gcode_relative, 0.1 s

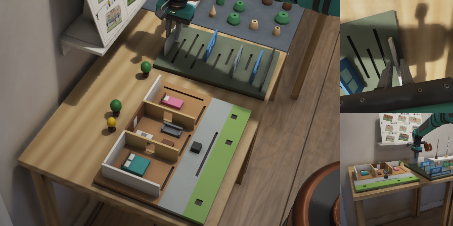R 753 -405 820, 3 -1 -100, 96 -27 3, 18. Camera 702 810 1830, 2 -66 -75, -99 -9 5

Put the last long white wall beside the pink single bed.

G91 G1 X0.0 Y0.1 Z-0.5 A0.0 B0.0 C0.0 S0.2
